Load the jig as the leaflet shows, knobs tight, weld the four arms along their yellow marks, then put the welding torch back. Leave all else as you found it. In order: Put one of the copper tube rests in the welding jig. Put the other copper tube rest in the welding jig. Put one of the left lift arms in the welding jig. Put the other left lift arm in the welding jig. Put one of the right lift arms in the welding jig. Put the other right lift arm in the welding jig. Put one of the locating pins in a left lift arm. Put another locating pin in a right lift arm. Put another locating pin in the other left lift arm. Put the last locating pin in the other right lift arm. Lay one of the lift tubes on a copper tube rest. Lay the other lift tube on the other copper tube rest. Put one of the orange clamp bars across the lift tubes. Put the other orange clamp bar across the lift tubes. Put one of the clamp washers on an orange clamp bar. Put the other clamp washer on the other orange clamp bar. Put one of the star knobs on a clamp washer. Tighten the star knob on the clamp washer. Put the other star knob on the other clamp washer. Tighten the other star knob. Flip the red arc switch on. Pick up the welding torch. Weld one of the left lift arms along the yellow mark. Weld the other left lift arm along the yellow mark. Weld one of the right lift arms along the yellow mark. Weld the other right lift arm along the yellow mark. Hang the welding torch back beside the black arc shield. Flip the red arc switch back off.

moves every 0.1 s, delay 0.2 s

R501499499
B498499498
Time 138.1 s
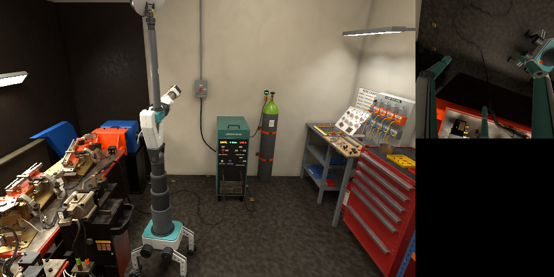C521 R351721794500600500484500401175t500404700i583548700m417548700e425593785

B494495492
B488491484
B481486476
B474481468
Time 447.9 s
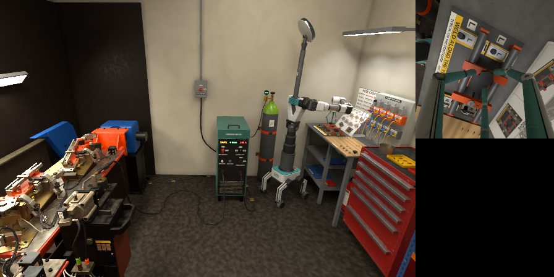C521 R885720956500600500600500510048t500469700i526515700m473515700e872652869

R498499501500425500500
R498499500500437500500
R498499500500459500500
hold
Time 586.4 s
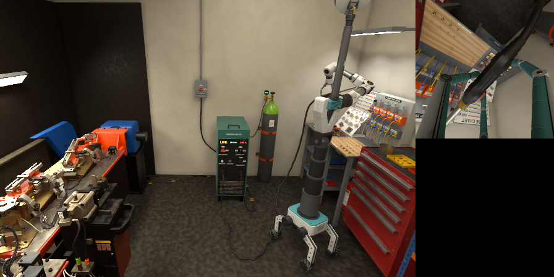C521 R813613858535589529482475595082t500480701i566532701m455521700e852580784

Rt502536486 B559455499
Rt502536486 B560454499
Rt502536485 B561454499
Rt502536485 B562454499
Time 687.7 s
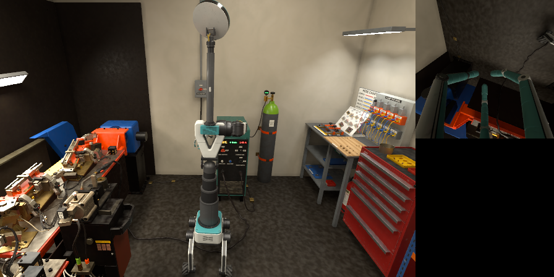C521 R471750828447582520464499407034t500476699i520512700m480511700e579675758

R525537521495543534500e525548466
R535537518495544534500
R546536514496544534500
R555534509496543533500e523543458
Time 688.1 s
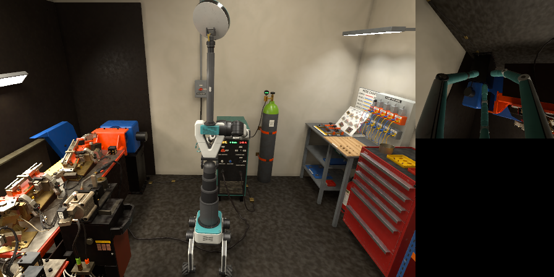C521 R475761838435562543430474433034t500476699i520512700m480511700e587689748

R560529504497542534500e521540457
R561521499497541536500e517536458
R559514494499540538500e513533459
R559508489500538539500e511529462
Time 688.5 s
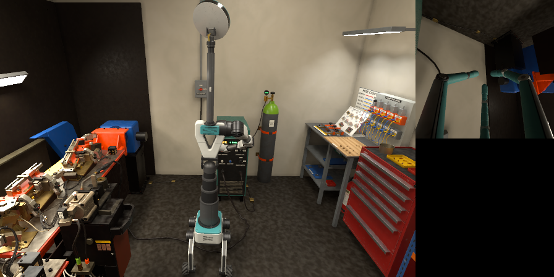C521 R493770843443542570423443471034t500476699i520512700m480511700e594702735

R558506485502536538500e509526465
R560505481503533536500e508523466
R559504478505530533500e506521468
R556503475506526530500e505517470
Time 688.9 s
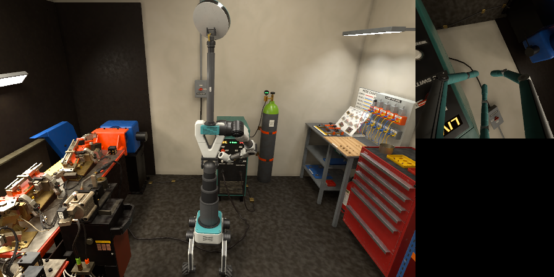C521 R514773841463523590447415500034t500476699i520512700m480511700e598711723

R552502474506523527500e505515473
R547502474507520523500e504512476
R541501475506517520500
R534500478506514516500
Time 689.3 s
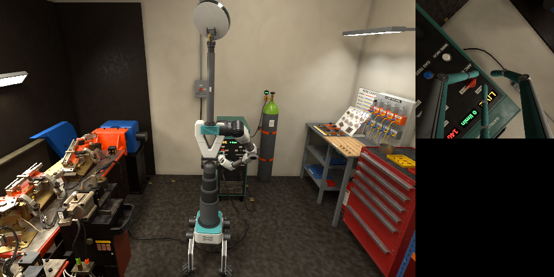C521 R533773834485509598479402506034t500476699i520512700m480511700e600715714

R526499482505510512500
R518499487504507508500
R511499492
R505499496502503502500
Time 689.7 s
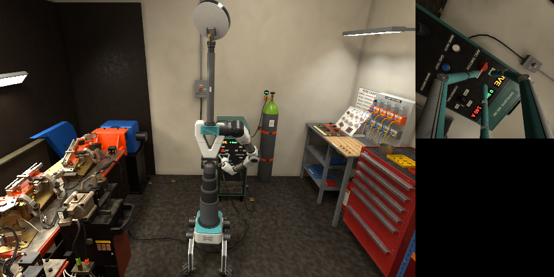C521 R544773828497502600496400502034t500476699i520512700m480511700e600718710

hold
hold
hold
R499499520
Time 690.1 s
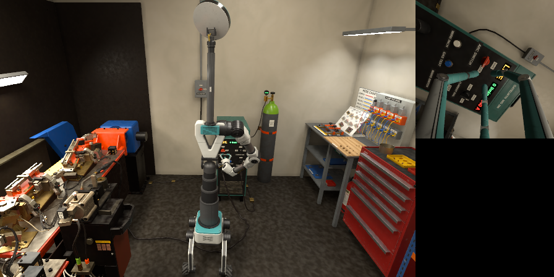C521 R547773826501500600500400500034t500476699i520512700m480511700e600719708

R499499541e481496527
R499498560500501500500e471495537
R498499564e465494540
R499498559499502500500e465494536
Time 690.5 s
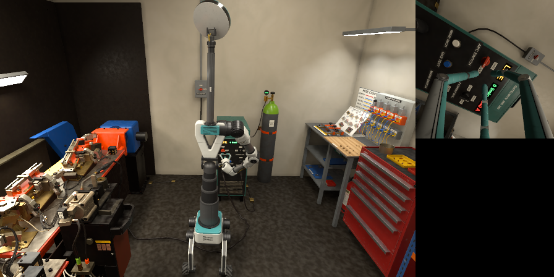C521 R547773834501499600500400499034t500476699i520512700m480511700e595718714

R499498550
R500498541
R500498533
R500498521
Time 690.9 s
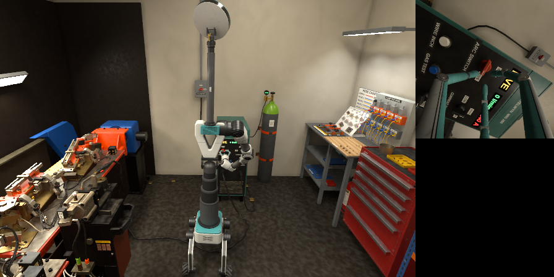C521 R547773852503499600500400499034t500476699i520512700m480511700e584716725

hold
hold
Ri503499501
hold
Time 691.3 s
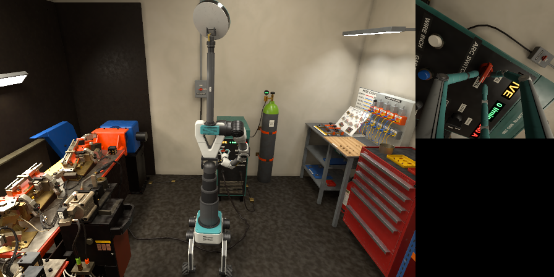C521 R547773858503500600500400500033t500476699i518512699m480511700e581715728

Ri504499502
Rt500505500i499498502m505498500
Ri499498501
Rt500505500i499497501m505497500
Rt500500499i498497501m505497500
Rm505497500
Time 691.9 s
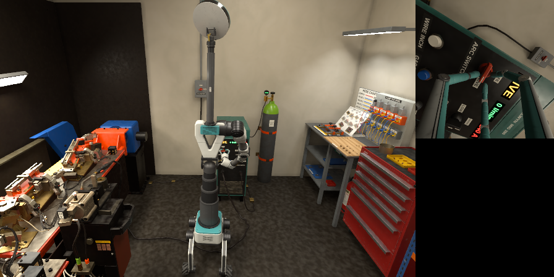C521 R547773858502500600500400500027t500480700i518512698m484510700e581715728

Rm505497500
Rt500499501i498497501m505497500
Rm505497500
Rt500499500m505497499
